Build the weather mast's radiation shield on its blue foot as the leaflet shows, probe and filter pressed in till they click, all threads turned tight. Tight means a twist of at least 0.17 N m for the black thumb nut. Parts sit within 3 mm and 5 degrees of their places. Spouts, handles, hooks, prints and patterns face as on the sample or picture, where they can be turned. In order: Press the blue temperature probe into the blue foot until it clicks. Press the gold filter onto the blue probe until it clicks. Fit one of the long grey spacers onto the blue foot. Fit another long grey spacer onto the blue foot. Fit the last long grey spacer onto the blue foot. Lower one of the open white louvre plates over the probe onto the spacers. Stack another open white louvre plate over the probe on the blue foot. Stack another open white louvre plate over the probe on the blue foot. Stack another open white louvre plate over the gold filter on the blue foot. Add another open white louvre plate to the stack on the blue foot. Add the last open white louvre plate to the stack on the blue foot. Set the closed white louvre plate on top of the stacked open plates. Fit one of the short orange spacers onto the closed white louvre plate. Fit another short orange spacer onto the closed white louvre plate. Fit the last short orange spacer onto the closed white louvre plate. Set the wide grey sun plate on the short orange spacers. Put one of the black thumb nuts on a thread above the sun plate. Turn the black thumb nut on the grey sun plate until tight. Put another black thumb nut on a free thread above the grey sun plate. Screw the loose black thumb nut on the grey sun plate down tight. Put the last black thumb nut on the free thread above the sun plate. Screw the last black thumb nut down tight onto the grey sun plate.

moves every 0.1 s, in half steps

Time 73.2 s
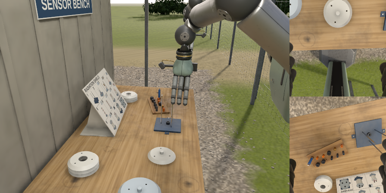C522 R561572580501600500473500404126t500425645i523574647m500574647r477574647e635491563 L537587467500600500526500596126t500576645i523426647m500426647r477426647e555499395

R502498496 L503498497
R502494496 L502494496
R503484497e493488498 L502484496e500488503
R503470497e494472500 L502472496e497474503
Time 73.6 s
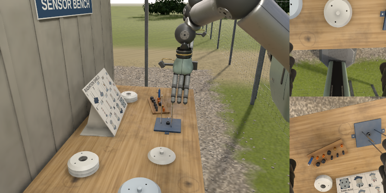C522 R561569580501600500473500404126t500425645i523574647m500574647r477574647e635490563 L537584467500600500526500596126t500576645i523426647m500426647r477426647e556498395

R502456496e494460500 L503460497e498462504
R502448496e492456497 L503450497e501456504
R503446497e492454494 L502446499e503454503
R503450497e493456495 L500450497e501458504
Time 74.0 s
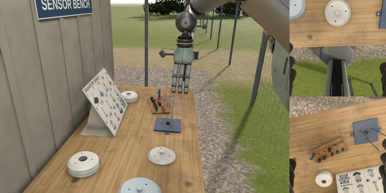C522 R562559580501600499473500404126t500425645i523574647m500574647r477574647e635480563 L537574467500600500526500596126t500576645i523426647m500426647r477426647e556488395

R502454496e493458498 L502456496e500460503
R502458496e492460499 L503460497e497462503
R503458497e493460501 L503460497e497460503
R503456497e493458498 L502456496e500458503
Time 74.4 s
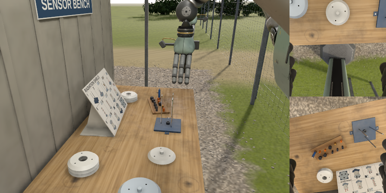C522 R561549580501600500473500404126t500425645i523574647m500574647r477574647e635471563 L537565467500600500526500596126t500576645i523426647m500426647r477426647e556479395

R502458496e493460498 L502458496e500462503
R502458496e493460498 L503458497e498462504
R502458496e492462499 L503460497e498462504
R503458497e492462499 L500460497e498462504
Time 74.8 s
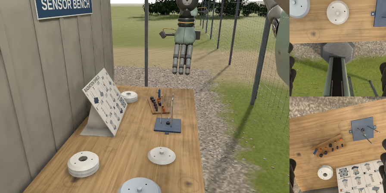C522 R561541580501600500473500404126t500425645i523574647m500574647r477574647e635462562 L537556467500600500526500596126t500576645i523426647m500426647r477426647e556470395

R503464497e493464501 L500464497e495464504
R503476497e494470505 L503476497e493472504
R502488496
hold
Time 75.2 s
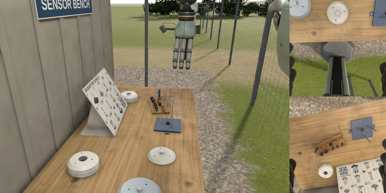C522 R562537580501600500473500404126t500425645i523574647m500574647r477574647e635456563 L537552467500600500526500596126t500576645i523426647m500426647r477426647e555464395

hold
hold
L502496496
hold
Ri500505498r500505498
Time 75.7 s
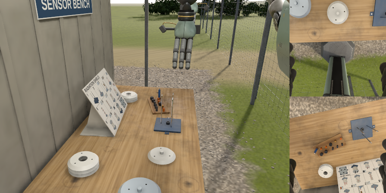C522 R561537580501600500473500404126t500425645i523574647m500574647r477574647e635456563 L537552467500600500526500596126t500576645i523426647m500426647r477426647e555464395

Ri500514493r500514493
Ri500523487r500523487
hold
Ri500513491r500513491
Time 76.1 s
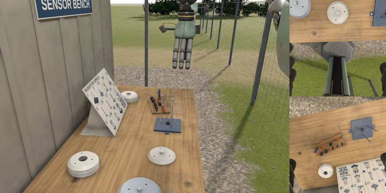C522 R561537580501600500473500404126t500425645i523595635m500574647r477595635e635456563 L537552467500600500526500596126t500576645i523426647m500426647r477426647e555464395

Ri500510492r500510492
hold
hold
R503496497t500502500m500499500 L501496483e508490491
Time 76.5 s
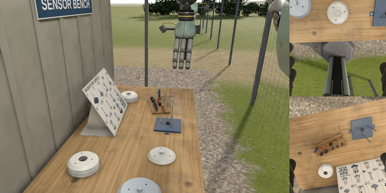C522 R561537580501600500473500404126t500424645i523602629m500574647r477602629e635456563 L537552467500600500527500596126t500576645i523426647m500426647r477426647e555464395

R503494497t500505500m500495500 L498494464e514480477
Rt500508500m500492500 L494490439e514484453
Rt500510500m500490500 L490488416e510492433
Rt500511500m500489500 L487488400e512498420
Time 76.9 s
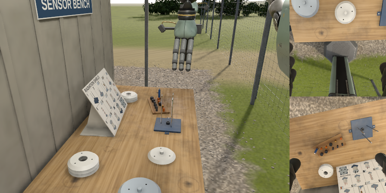C522 R562536580501600499473500404112t500434645i523603629m500564647r477603629e636456563 L535550453499600500527500596126t500576645i523426647m500426647r477426647e558461384

Rt500509500m500489500 L487486394e517500416
Rt500507499m500489499 L487486391e521502415
Rt500506499m500489499 L487486397e524504421
Rt500506500m500489500 L487486394e526508424
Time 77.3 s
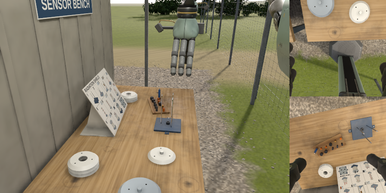C522 R561536580501600500473500404090t500442645i523603629m500551646r477603629e635456563 L531547430499600501526499596126t500576645i523426647m500426647r477426647e563461365

Rt500507500m500489500 L488486396e529510427
Rt500508500m500489500 L487486394e531510433
Rt500509500m500488500 L487486394e532512437
Rt500509500m500488500 L487486397e532516443
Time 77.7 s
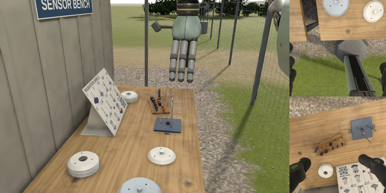C522 R562536580501600500473500404070t500450645i523603629m500538646r477603629e635456563 L528544408499600501527499596126t500576645i523426647m500426647r477426647e571464348

Rt500509500m500488500 L488488401e529516451
Rt500509500m500488500 L490488416e524514460
Rt500509500m500489500 L492490433e519508473
Rt500509500m500495500 L494492454e515500487
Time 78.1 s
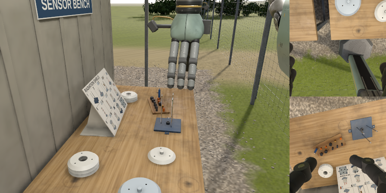C522 R561536580501600500473500404047t500459645i523603629m500524647r477603629e635456563 L525543390499600501526499596126t500576645i523426647m500426647r477426647e577467338

Rt500510500m500495500 L499494474e510496496
Rt500511500 L502496487e503496500
R503498500t500512499 L503498497500500500500e498498504
Rt500503500m500498500
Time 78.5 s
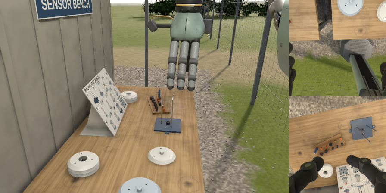C522 R561536580501600500473500404032t500471645i523603629m500521647r477603629e635456563 L525542388500600501527500596126t500576645i523426647m500426647r477426647e579467337

Rt500510497i500497502m500485495r500497502
Rt500502500i500500501m500500501r500500501
Rt500505500m500503501
R504498499t500502500m500501500 L504498499
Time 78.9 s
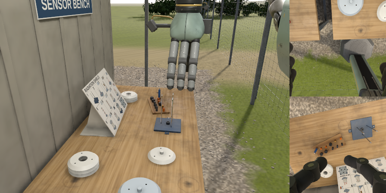C522 R561536580501600500473500404026t500475645i523602630m500519646r477602630e635456563 L525542388499600501527500596126t500576645i523426647m500426647r477426647e579467337

R507496499t500503500i500501499m500504500r500501499
L504498499
hold
hold
R502500499
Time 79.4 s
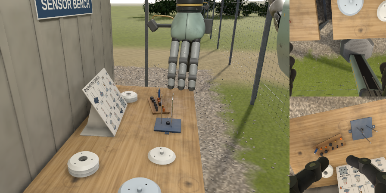C522 R562536580501600500473500404026t500477644i523602629m500521646r477602629e636456563 L525542388499600501527500596126t500576645i523426647m500426647r477426647e579467337

hold
R502498509500504503500
R503496521500512506500
R506496537499522511500e519508515
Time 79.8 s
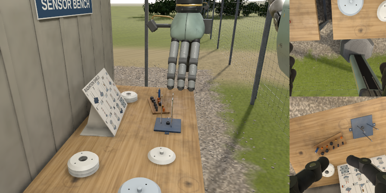C522 R562536582499600499470499405026t500477644i523602629m500521646r477602629e637456564 L525542388499600501527500596126t500576645i523426647m500426647r477426647e579467337

R508496554498530515500e530512522
R510498569496538520500e538520528
R510502581494544524500e545526533
R515506596491552526500e551534537
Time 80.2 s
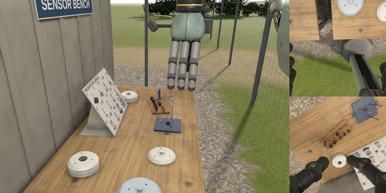C522 R563536596485599499445491417026t500477644i523602629m500521646r477602629e646460570 L525542388499600501527500596126t500576645i523426647m500426647r477426647e579467336

R519512603488560529500e557544541
R523524608484566530500e560554541
R525534611481568533500e558564542
R527546612477572534500e558574542
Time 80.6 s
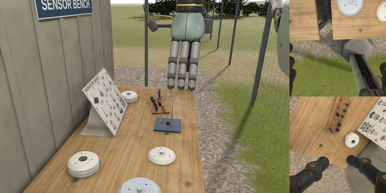C522 R566541619463593500418467453026t500477644i523602629m500521646r477602629e659472579 L525542388499600501526500596126t500576645i523426647m500426647r477426647e579467337

R526560608471576534500e554584540
R522576601468576533500e544594538
R515592590464576532500e538602534
R506604580460576533500e528610529
